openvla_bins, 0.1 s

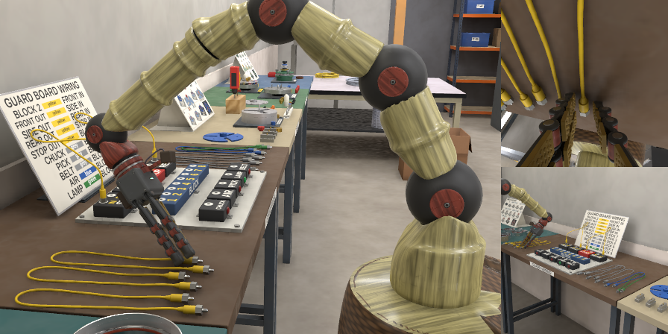R -131 161 1053, 56 82 -11, 17 2 99, 23. Base. Camera 1322, 1 -96 -27

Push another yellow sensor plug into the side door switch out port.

128 128 128 128 128 128 1 128 128 128
